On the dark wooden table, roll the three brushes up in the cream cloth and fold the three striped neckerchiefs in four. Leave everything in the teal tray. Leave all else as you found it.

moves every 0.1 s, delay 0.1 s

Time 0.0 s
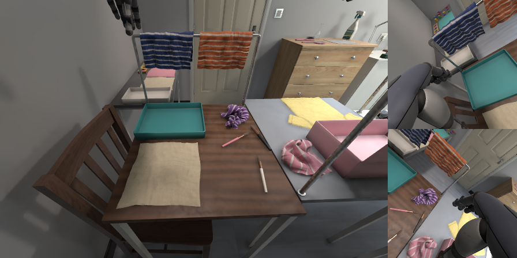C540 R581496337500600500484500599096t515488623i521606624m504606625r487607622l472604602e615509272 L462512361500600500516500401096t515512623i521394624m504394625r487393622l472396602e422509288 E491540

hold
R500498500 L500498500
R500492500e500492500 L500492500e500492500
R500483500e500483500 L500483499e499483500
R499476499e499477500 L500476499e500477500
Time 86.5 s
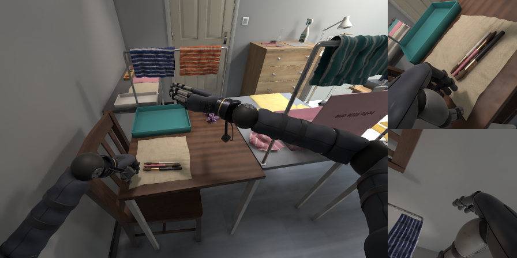C540 R494565375466506594408479468096t515488623i521606624m504606625r487607622l472604602e606571304 L439631334500600500480500402030t515475624i521431625m504431625r487430621l472429610e392616250 E491540

R496524506469518518500e480525507
R497525502471518515500e479525506
R499527498471517513500e480525504
R500530494472516511500e480524502
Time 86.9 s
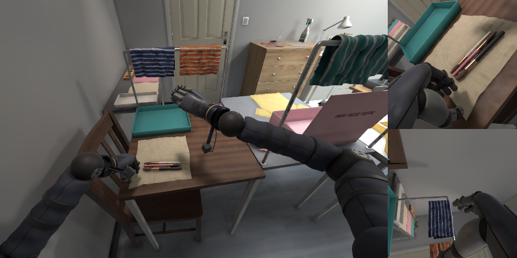C540 R493577377485543589414450510096t515488623i521606624m504606625r487607622l472604602e598581307 L439631334500600500480500402030t515475624i521431625m504431625r487430621l472429610e392616250 E491540

R500531490472515509500e481523501
R500531486473514508500e481522500
R501531482474513507500e482521498
R501529480475512505500e483520497
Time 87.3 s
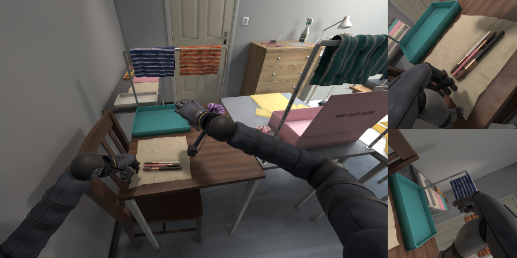C540 R494590372493572569426449544096t515488623i521606624m504606625r487607622l472604602e590591308 L439631334500600500480500402030t515475624i521431625m504431625r487430621l472429610e392616250 E491540

R501527478477511503500e483518497
R502525477478510502500e484517497
R502522476479509502500e486516496
R502520476481508501500e487514496
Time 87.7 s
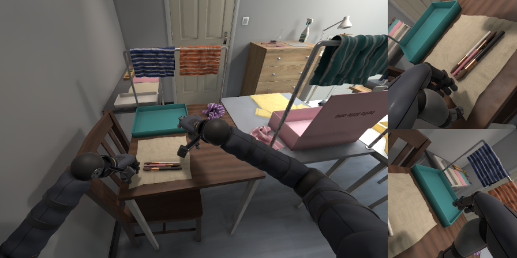C540 R495604360497593537440469574096t515488623i521606624m504606625r487607622l472604602e583599306 L439631334500600500480500402030t515475624i521431625m504431625r487430621l472429610e392616250 E491540

R502517478483507500500e488512496
R502514480485506500500e489511496
R502512481487505500500e491510496
R502509484490504499500e492508496
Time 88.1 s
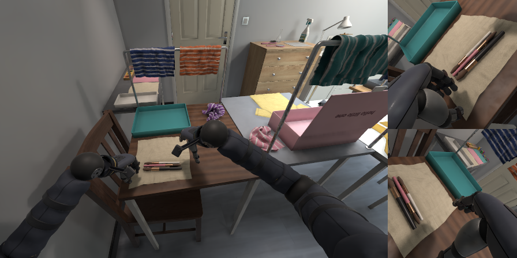C540 R495612350499599514448488585096t515488623i521606624m504606625r487607622l472604602e578605304 L439631334500600500480500402030t515475624i521431625m504431625r487430621l472429610e392616250 E491540

R502507486491503499500e493506497
R502505490493502499500e495504498
R501504493495501500500e497503498
R500502496497501500500e498502499
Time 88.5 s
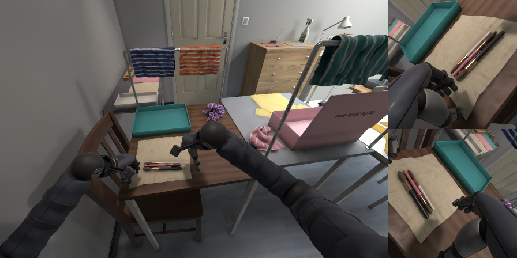C540 R496615344500600502452498587096t515488623i521606624m504606625r487607622l472604602e575608303 L439631334500600500480500402030t515475624i521431625m504431625r487430621l472429610e392616250 E491540

R500501498
hold
hold
R499503500t500504501i500498501m500499500r500497500l500498501 L500500500
R499506500t500515503i500493502m500496500r500494500l500496502 L500501500
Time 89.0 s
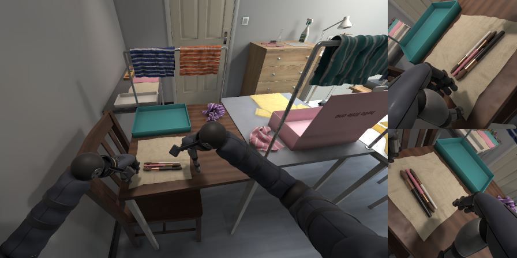C540 R496615343500600500452500588096t515488623i521606624m504606625r487607622l472604602e574609302 L439631334500600500480500402030t515475624i521431625m504431625r487430621l472429610e392616250 E491540

R498508500t500504501i500496501m500495500r500495500l500497502 L500502500
R498508500t500504500i500494500m500495500r500495500 L500502500
R498508500m500495500r500496500 L500502500
R499508500501500500500t500503500i500496500m500495500r500495500l500497501 L500502500501500500500
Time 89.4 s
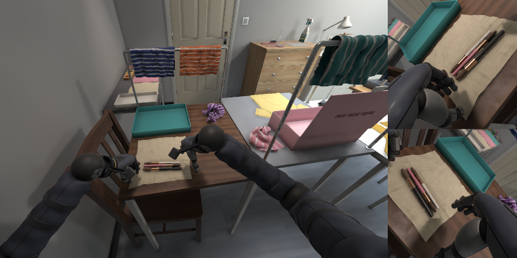C540 R496618343500600500452500588090t515496625i521599626m504602625r488601622l472601604e574610301 L439632334500600500480500402030t515475624i521431625m504431625r487430621l472429610e393616250 E491540

R499509500t500503500i500496500m500495500r500495500l500497502 L500502500
R498508500t500504500i500495500m500495500r500495500l500494503 L500502500m500501500r500501500
R498508501i500495500m500495500r500495500l501494503 L500502501
R498508501t500504500i500495500m500495500r500495500l501493503 L500502501
